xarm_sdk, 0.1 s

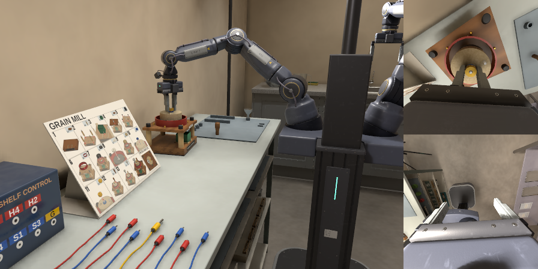R 402 -188 400, 0 0 -100, 0 -100 0, 110. L -103 722 187, 0 0 -100, 87 -49 0, 27. Base. Camera -1453 73 474, 90 33 -27, 35 -94 0
right.set_servo_cartesian([402.5, -188.3, 399.5, 180.0, 0.1, 0.0])
right.set_gripper_position(850)
left.set_servo_cartesian([-103.4, 722.4, 186.7, -179.9, 0.3, 60.4])
left.set_gripper_position(207)
base.move(0.0, 0.0, 0.0)

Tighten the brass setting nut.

right.set_servo_cartesian([402.4, -188.6, 399.6, 180.0, 0.1, -0.1])
left.set_servo_cartesian([-103.6, 722.3, 186.6, -180.2, 0.0, 41.9])
left.set_gripper_position(124)
base.move(-0.1, 0.0, 0.0)
